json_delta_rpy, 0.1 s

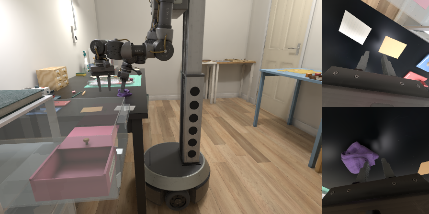R 338 65 810, 26 0 -97, -2 100 -1, 36. L 398 260 862, 0 0 -100, 97 26 0, 36. Base. Camera 165 1217 1074, -6 -95 -32, -100 6 -1

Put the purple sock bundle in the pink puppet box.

{"right": {"position": {"x": 1.6, "y": -6.8, "z": 13.5}, "rotation": {"roll": -0.2, "pitch": 0.5, "yaw": 2.5}}}
